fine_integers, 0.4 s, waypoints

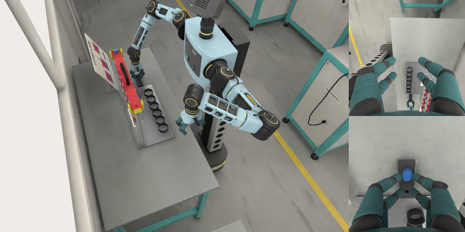R 339 -424 792, 0 0 -100, -100 0 0, 16, tips 19 -15 132, 19 17 131, -19 14 131, -19 -14 131. L 273 347 1173, 0 -2 -100, 100 1 0, 44, tips 18 30 131, 19 -30 131, -19 -30 131, -19 31 131. Base. Camera 550 875 2079, -21 -55 -81, -93 36 0
33873,-42379,79206,-22245,22163,38,1577,1851,-1517,13158,1857,1679,13149,-1857,1386,13075,-1857,-1355,13084,27259,34742,117258,21955,22235,-262,4445,1840,3045,13104,1857,-3020,13081,-1857,-3045,13087,-1857,3072,13090,0,0,0

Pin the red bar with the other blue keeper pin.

33914,-42276,81456,-22243,22161,38,0,1851,-213,12629,1857,-278,12217,-1857,-265,12417,-1857,330,12327,27269,34722,117273,21961,22241,-252,4495,1841,3042,13107,1857,-3099,13089,-1857,-3122,13098,-1857,3078,13084,4,2,-1
